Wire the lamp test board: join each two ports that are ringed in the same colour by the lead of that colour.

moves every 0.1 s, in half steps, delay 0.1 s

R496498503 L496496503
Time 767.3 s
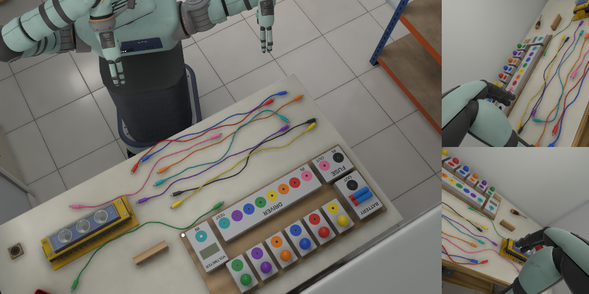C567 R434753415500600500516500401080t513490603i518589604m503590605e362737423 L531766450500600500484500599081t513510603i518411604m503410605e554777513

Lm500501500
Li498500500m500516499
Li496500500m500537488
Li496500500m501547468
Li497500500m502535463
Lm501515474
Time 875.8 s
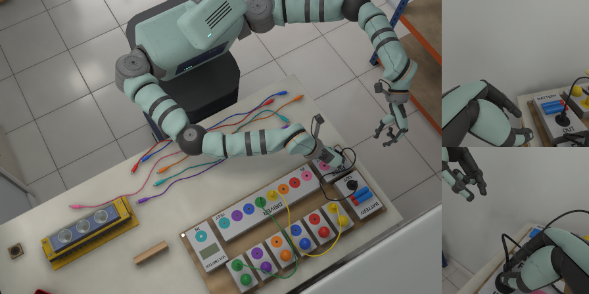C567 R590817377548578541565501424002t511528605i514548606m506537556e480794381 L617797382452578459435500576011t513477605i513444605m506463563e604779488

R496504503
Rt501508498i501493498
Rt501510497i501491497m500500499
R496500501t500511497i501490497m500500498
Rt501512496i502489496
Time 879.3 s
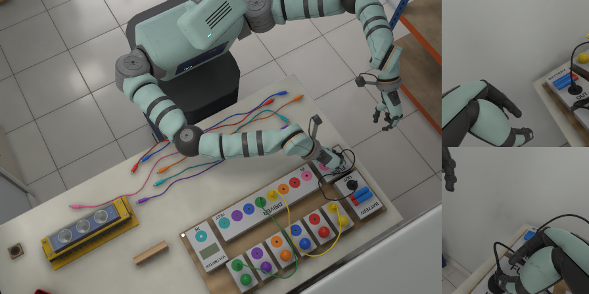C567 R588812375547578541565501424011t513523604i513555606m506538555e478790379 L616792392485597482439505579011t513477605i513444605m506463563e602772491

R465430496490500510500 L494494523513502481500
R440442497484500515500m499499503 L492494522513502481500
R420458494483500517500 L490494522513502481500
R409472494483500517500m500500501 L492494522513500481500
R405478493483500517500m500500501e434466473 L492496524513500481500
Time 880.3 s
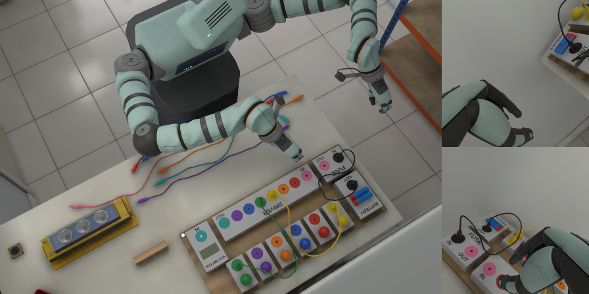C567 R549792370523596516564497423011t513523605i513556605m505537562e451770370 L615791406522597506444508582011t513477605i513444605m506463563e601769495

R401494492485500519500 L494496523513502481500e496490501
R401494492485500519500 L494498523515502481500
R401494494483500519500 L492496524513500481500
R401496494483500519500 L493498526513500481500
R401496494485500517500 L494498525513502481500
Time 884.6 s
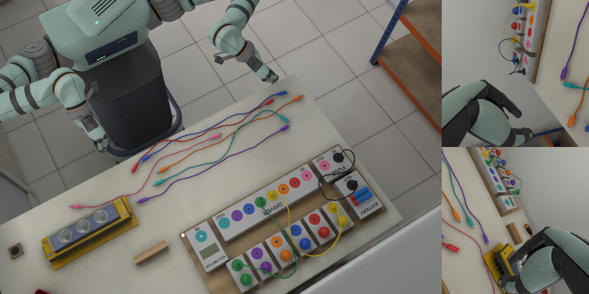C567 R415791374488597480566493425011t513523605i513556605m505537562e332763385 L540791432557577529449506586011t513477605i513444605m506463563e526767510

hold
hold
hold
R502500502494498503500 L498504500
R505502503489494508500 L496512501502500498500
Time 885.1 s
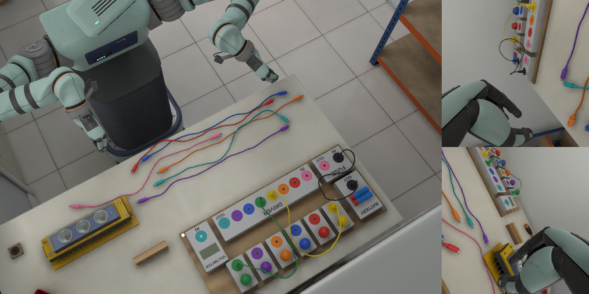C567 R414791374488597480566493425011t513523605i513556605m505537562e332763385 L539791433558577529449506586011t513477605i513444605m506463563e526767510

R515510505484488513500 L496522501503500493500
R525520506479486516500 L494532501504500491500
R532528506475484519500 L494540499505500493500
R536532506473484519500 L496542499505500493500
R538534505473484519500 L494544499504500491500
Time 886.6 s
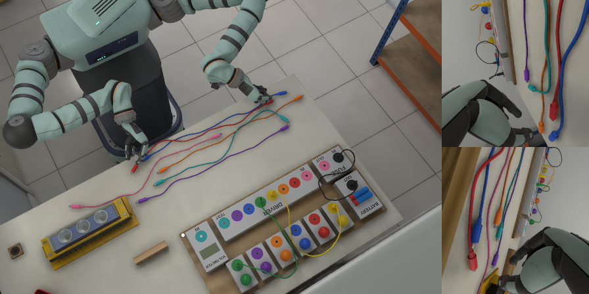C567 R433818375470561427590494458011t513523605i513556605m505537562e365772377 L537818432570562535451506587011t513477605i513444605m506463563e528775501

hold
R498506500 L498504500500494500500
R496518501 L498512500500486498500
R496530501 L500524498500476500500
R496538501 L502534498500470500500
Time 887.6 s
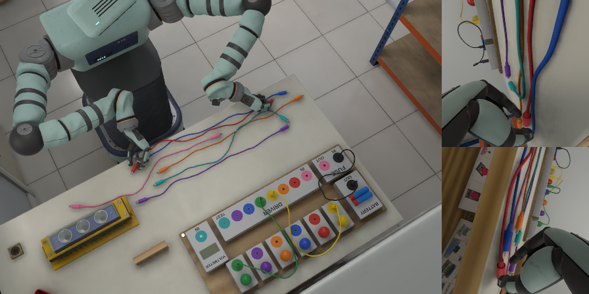C567 R433829374470562427591494458011t513523605i513556605m505537562e367779375 L537829431561562550434506574011t513477605i513444605m506463563e527777490

R498506502 L498506500
hold
hold
Rt501502500i500497500 Lt503497500i500502500
Rt501505500i500495500 Lt503495500i500505500
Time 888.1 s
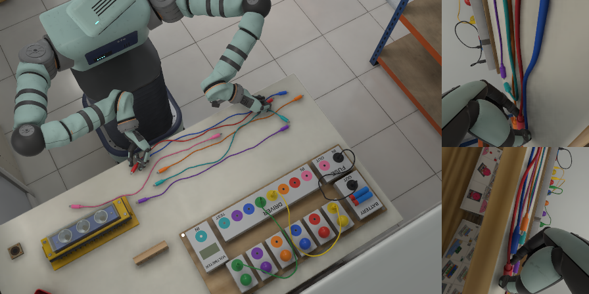C567 R433832374470561427591494458010t511524604i513556605m505537562e368781375 L537832431561562550433506574011t510477604i513444605m506463563e527778489

Ri500495500
Rt502505500i501495500 Lt503494500i501505500
Rt502505500i501495500 Lt503495500i501506500
Rt502505500i501495500 Lt503494500i501507500
Rt502505498i501495498 Lt502494500i501508500
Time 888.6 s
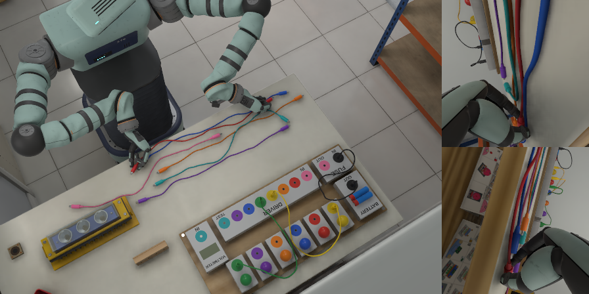C567 R433832374470562427591494458003t511528605i513550606m505537562e368781375 L537832431561562550433506574005t511472605i513448606m506463563e527778489

Rt502512496i502487495m500500498 Lt502494500i501503499
Rt503520492i503480491m500500497 Lt502496499i501506498
Rt503521491i503480490 Lt503488496i503516495m500501499
Rt503521491i503479490m500500497 Lt504480492i504524491m500500497
Rt504520492 Lt504475490i505529488
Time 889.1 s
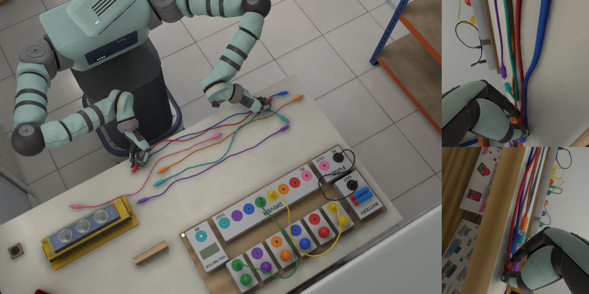C567 R433832374471561427591494458000t511530604i515549606m505537560e368781375 L537832431561562550433506574002t511471605i513449607m506463563e527778489

Rm500500497 Lm500500497
Rt506520492 Lt504477490i505528487m500500497
Li505528487
Rm500500498 Lm500500497
hold
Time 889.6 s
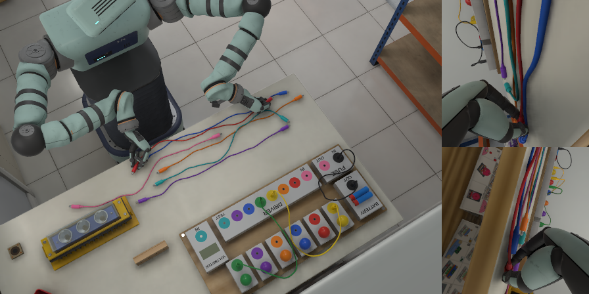C567 R433832374471562427591494458000t511530604i514548605m505537556e368781375 L537832431561562550433507574000t510469605i513451607m506463558e527778489

R498496500t505519492i503480491m500500498 Li505527488m500500498
R500488502502502498500t505517494i502482493m500500498 L496490503498500502500t504480492i504525490m500500498
R503474504505504495500t505513496i502486495m500501498 L494476501497500507500t504481493i504523491m500500498
R507452505510506490500t504507498i499491497 L492456499492500510500t504484495i503520493m500500498
R509434506514510485500t504506498i496493497 L487440498488500514500t503489497i501514495m500499498
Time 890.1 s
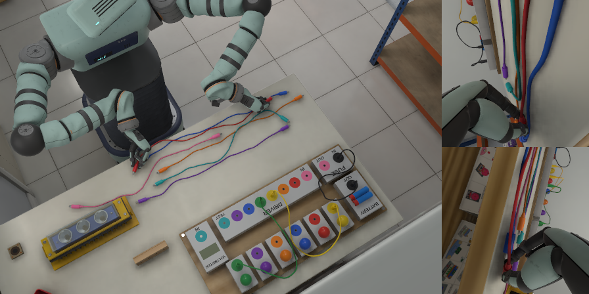C567 R434830374471563429590493457000t511530604i518548606m505537553e367779375 L537830431560563549433506574000t510469605i514451607m506463554e527777490

R512426510517512481500i499494497m500500501 L483430497487502517500t503490497i502512496m500499499
R514426510520512478500t502507498i500494498 L483430495483502519500t503489497m500500501
R516430507522514478500i500495498m500499502 L482430493482502522500i501508498
R516436509522514478500 L482432491482502524500
R516442509522514478500 L480438491480502524500m500500501
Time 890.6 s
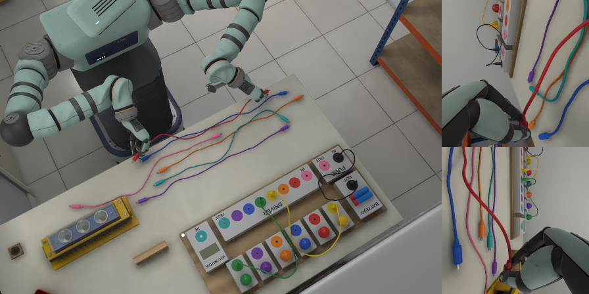C567 R438812377476580444583486445002t514529604i513549605m505537554e364769378 L533813429548579538433505574002t510474606i514455606m506463554e527771498

R516446507520514478500t500506498 L479442494480500524500t503486496
R516452509520514478500 L479448494480500524500m500500501
R516456509522514478500 L480454491480502524500
R516460509522514478500 L480458491480502524500
R516464507522514478500 L478462492480502524500e496490513
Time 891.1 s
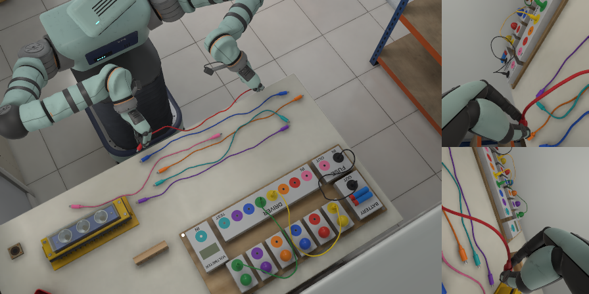C567 R443799380487592463572483433001t513529604i513549605m505537555e363763381 L528800426530593523433503574002t511472606i513453606m506463555e526767504

R516468507520514478500 L478464492480502524500
R516470509520514478500 L478466492480500524500
R516474509522514478500 L480472493482500524500
R516476509522514478500 L480474493480502524500
R516478509522514478500t499506499m500500501 L478476492480502524500
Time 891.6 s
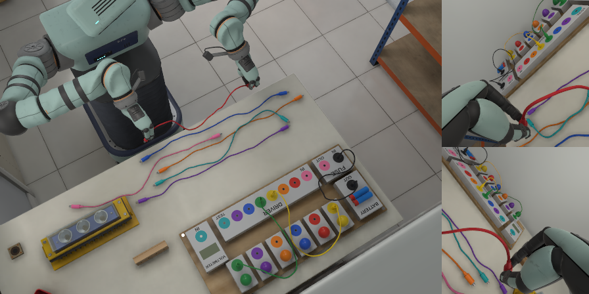C567 R449790383506599486557486419001t513529604i513549605m505537555e363760382 L521790423505600503433502575002t511472606i513453606m506463555e525766509

R516478509520514478500 L476478492480502524500
R516480509520514476500 L476482492480502524500
R514484510522514476500 L478484492480502524500
R514486510522514478500 L478484492480502524500
R514488510521512480500 L478488492482502524500
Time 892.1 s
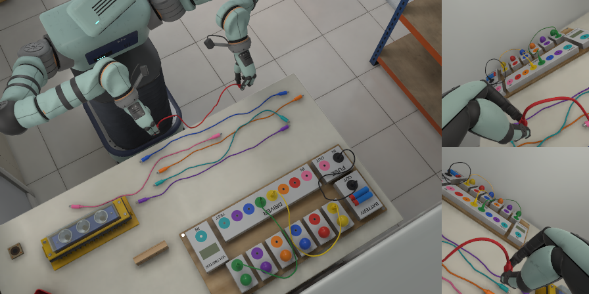C567 R455785385527596505543493410001t512529605i513549605m505537556e363760382 L515785420482597483435501576002t511472606i513453606m506463555e526768514

R512492508515508483500 L483490495485500519500
R507494505510506488500 L487492496490500512500
R500496502505504495500 Lt502488497
L496496501498500502500
hold
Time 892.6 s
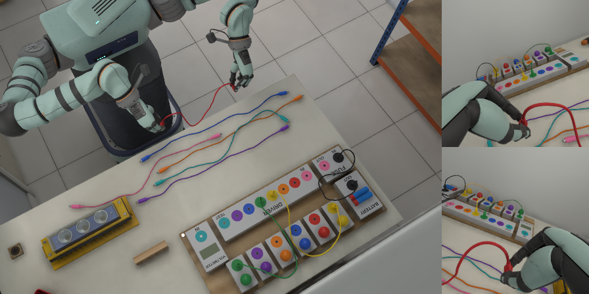C567 R459784387539591515535500406001t512529605i513549605m505537556e363761381 L511784418468591473435500576002t511472606i513453606m506463555e526769517

hold
hold
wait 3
R496496501 B502502500
B509509500
R500498500 B519519500
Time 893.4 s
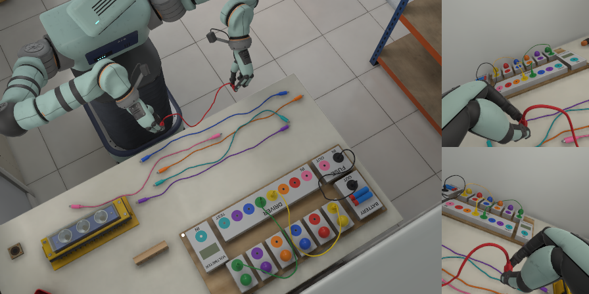C567 R459783387539591514535500406001t512529605i513549605m505537556e363761381 L511783418468591473435500576002t510473606i513453606m506463555e526769517

B529529500
B536536500
B540540500
B541542500
B541541500
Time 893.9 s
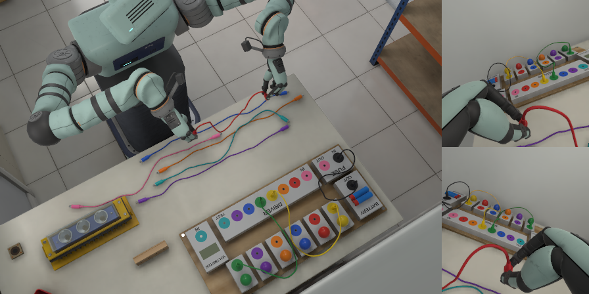C567 R485784380539591515535500406001t512529605i513549605m505537556e386762375 L537784411467591473435499576002t510473606i513453606m506463555e549769511

B537537500
B531532500
B524524500
B515514500
hold
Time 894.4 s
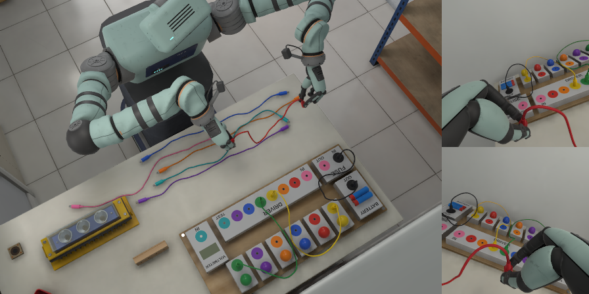C567 R509784374539591514535500406001t512529605i513549605m505537556e411761369 L562784405467590473435499576002t510473606i513453606m506463555e575769504

hold
hold
hold
hold
L504500499500500500500
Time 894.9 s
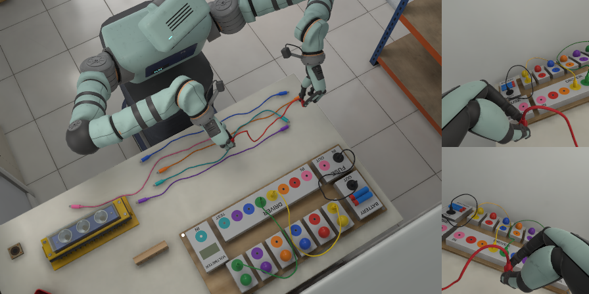C567 R508783374539591514535500406001t512529605i513549605m505537556e413761368 L561783405468591473435500576002t510473606i513453606m506463555e576769504

hold
hold
hold
hold
hold
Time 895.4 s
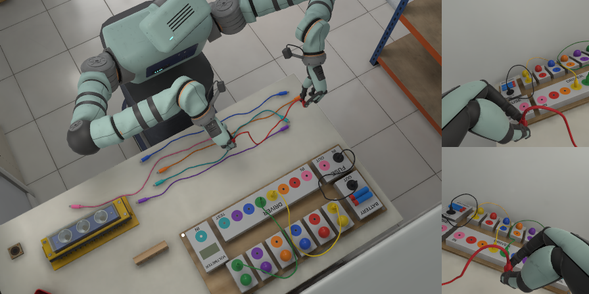C567 R509783374539591514535500406001t512529605i513549605m505537556e413761368 L561783405468591473435500576002t510473606i513453606m506463555e576769504

R501500492 L500498490500498500500
R503502481502500498500 L500500476498496500500
R506504466501500496500 L502504455496494503500
R510508453501500494500 L505506438496494503500
R513510447502500491500 L508510431496492503500t503487496i502510497
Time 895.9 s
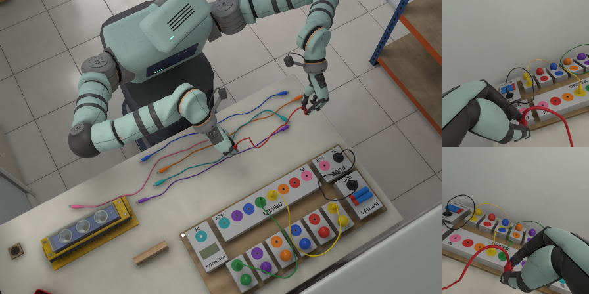C567 R510785368541590515535500406001t512529605i513549605m505537556e413764367 L562784397467590470433500574002t510473606i513453606m506463555e577769499

R513510449502500491500 L507510430494490503500t503486496i502511496
R513510449501500494500t500507498i501494499 L507510428494490503500t503485496i502512496m500500499
R513510449501500494500 L507510428494490503500t503484495i502513495
R513510451503500493500i501493498 L509512425492490503500t503482494i502513495m500500498
R513510451503500493500 L508514423492488501500t504480494i502514495
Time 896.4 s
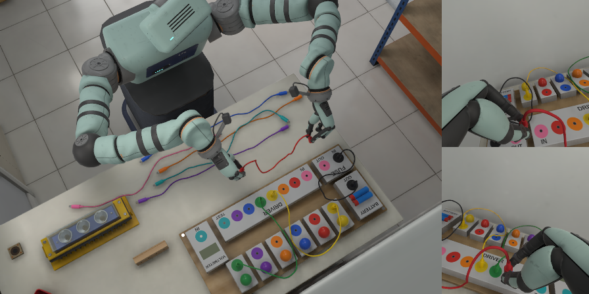C567 R515789353546587518535500406001t511529605i513549606m505537556e414772364 L565788377467587464427500568002t510473606i514455606m506463554e576770481

R513510449501502494500 L508516423494488501500i501513495
R513508447501502492500i501494498 L508518423494488503500i501513495e477510429
R513510451501500492500t501508498i501493498m500500499 L508520423492490503500
R513510451501500494500t501509497i501491497 L508522423492490503500
R513510449503500493500t501507498i501493498m500501498 L509526425492488503500
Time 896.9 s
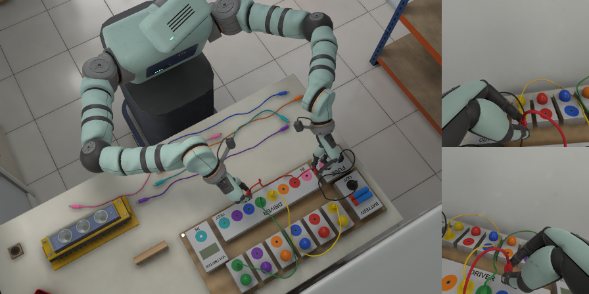C567 R520792339551584519535500406001t510529605i513549606m505537555e417778362 L568794354467584457420500561001t509472606i513453606m506463553e571773463

R513510449502500491500t502509497i502491497 L507530430492488503500
R513508451501502492500t502510497i502490497 L506536434492488503500
R513508451501502494500t502511496i502489496m500500499 L508538442494490501500
R513510451501500494500t502512496i501488496 L506544454494490501500
R514510453501500494500i501487495 L502546467494492501500
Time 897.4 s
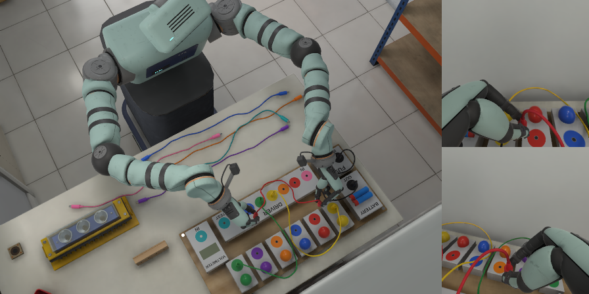C567 R524795324556580521535501406001t510530604i514549606m505538553e423783363 L571805336469581450415500552001t510471606i513453606m506463553e562780446

R510506466501500494500t503512496 L501536482496496501500
R505502481 L499522496498498500500t505486496i502513496
R501498494500502498500t503511496i502490496 L498508502t505489497i502510497
R498496500t502507498i501493498 L497500505m500500501
Rt502506498i501495498m500500501 Lm500500502
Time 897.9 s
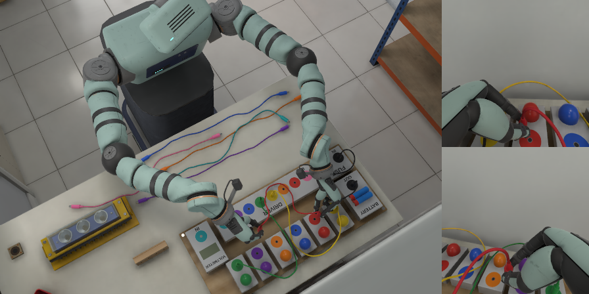C567 R526797316559578522535500406001t511529604i513549605m505538553e429786364 L571812331470580448413500550002t511472606i514453606m506463553e560785441

Li501509497
Ri501494498m500499502
hold
R499496504
R499496506
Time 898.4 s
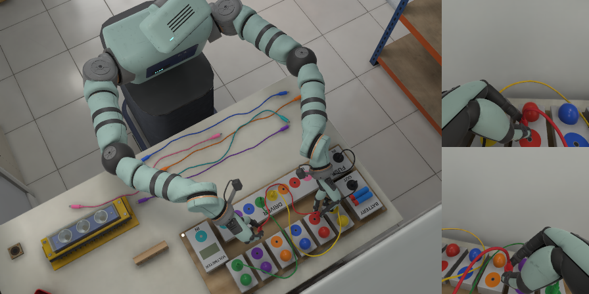C567 R526797316559578522535500406001t511529604i513549605m505537555e429786364 L571812331470580448413500550002t512473606i514454606m506463555e560785442

hold
hold
L493498497499500506500
L491502494499500508500
L491506496501500506500
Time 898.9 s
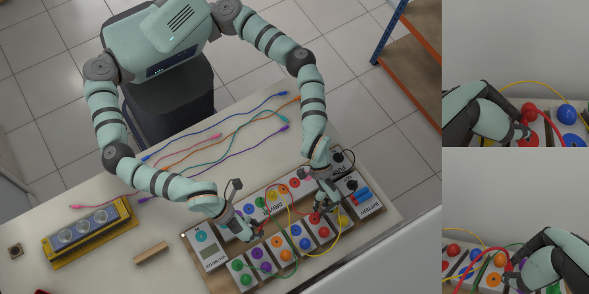C567 R527797317559578522535500406001t511529604i513549605m505537555e429786364 L570813331468579448413498550002t512473606i514454606m506463555e559785441

L496508501
L496506503
L497502505
L497504505t502487497i501507498m500500501
L497504505
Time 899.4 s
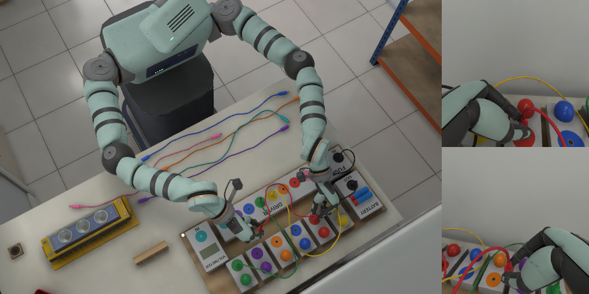C567 R527797317559578522535500406001t511529604i513549605m505537555e429786364 L570815330467579448413496550002t512473606i514454606m506463555e558787440

L497504505i501510497
L499506504
Lt502486496
Lt502484495i502511496m500500499
Lt502483495i502513496m500500498
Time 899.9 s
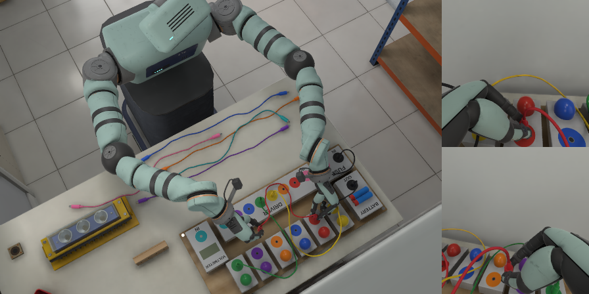C567 R526797317559578522535500406001t511529604i513549605m505537555e429786364 L570816330466578448413496550002t512473606i514454606m506463556e559787440

R498496502 Lt502482495i503514495
Lt502481494i503517494
L498504502t503475491i504524490
L498506502t503472488i502527487m500500499
L498510502
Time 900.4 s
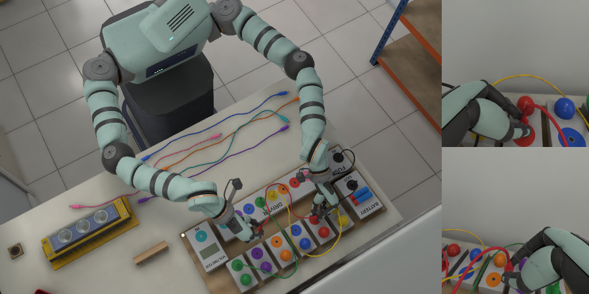C567 R526797317559578522535500406001t511529604i513549605m505537555e430786364 L570817330466578448413496550001t512472606i515454606m506463554e559788440

L500514502
L500514502
hold
hold
hold
R504496509 L498502502t503473489i504525488
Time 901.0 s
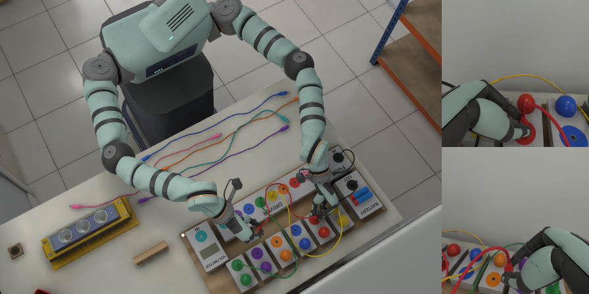C567 R526797317559578522535500406001t511529604i513549605m505537555e430786364 L570818330466578448413496550001t512472606i514454606m506463553e559789440

R509496517500498500500 L498498502t503475490i504522490
R517496527500496500500 Lt502477491i503521491
R523494536500496500500 L498496502t503478492i504520492
R526492542500496500500 Lt502484495i502514495m500500502
R526494544500494500500 L498496502t502496497i501501498m500500505
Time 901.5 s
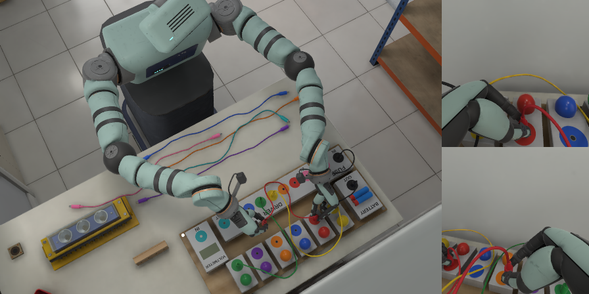C567 R529797321559578523536500407001t511529604i513549605m505537555e431786364 L570818330466579448413496550001t511472606i514454606m506463553e559788440

R526496544 L498494502t501504499i499492499
R528496544500496500500 L499492504t501505499i499491499m500500505
R529496546498494500500 L500488510t502504499i499490499m500499503
R529498548498494500500 L503482516i500496500m500500502e503492504
R529500548500494500500e526494511 L510464521t500501500m500500502e505482507
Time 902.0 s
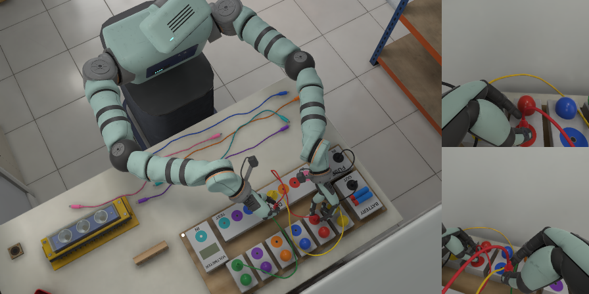C567 R538796333557578525541500409001t511529604i513549605m505537555e435785366 L570817330467579448413496550010t512477605i513445605m506463559e559788440

R529500546500494500500e527494513 L513446526500502500500
R529500546500494500500 L511432528500506500500t500499500
R529504548500494500500 L510426533498512498500t500499500m500500501
R527510546500496500500 L513444550498520498500
R526512544500496500500 L520466567498524498500
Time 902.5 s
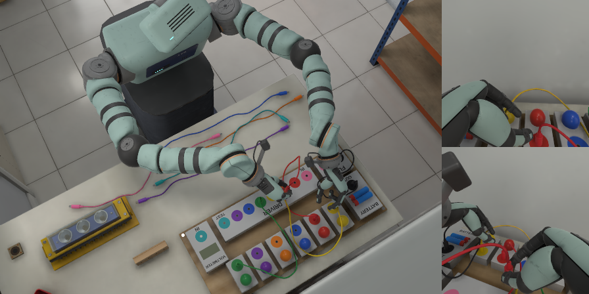C567 R547798346555578528546500411001t511529604i513549605m505537555e441784369 L574802337465578449416497554011t513477604i513444605m506463561e563781446

R526516542500494500500 L524482573498526498500m500501501
R523522536500494500500 L523488571498524500500
R515528528 L520492563498522500500
R510528519500498500500t502505499i501493498 L516496554498520498500
R502524512500498500500 L509498539500514498500
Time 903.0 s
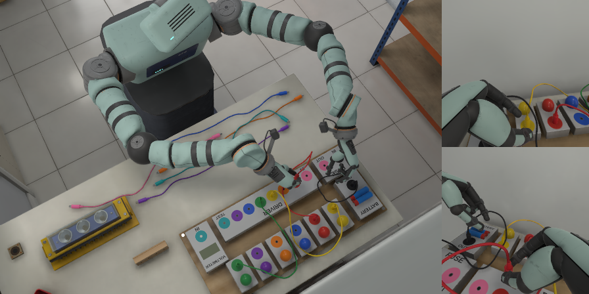C567 R554803355554579531549500413001t511529604i513549605m505537555e446787371 L580797354456578455428499569011t513477604i513444605m506464563e574782464

R499514504500498500500 L504496524500508500500
R496504501 L500496512
hold
hold
hold
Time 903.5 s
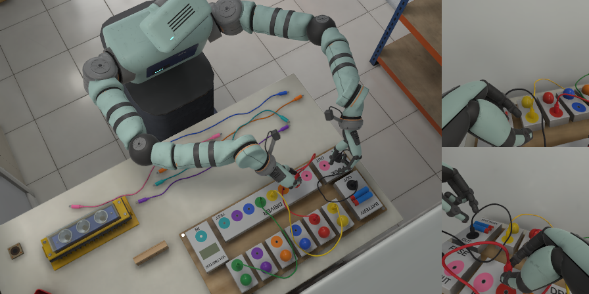C567 R555808357553579531551500414002t512528605i514549605m505537555e447789371 L582797361452578459435500576011t513477604i513444605m506464563e577783469

hold
hold
R494496499
hold
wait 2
R498508500500500498500 L496496503
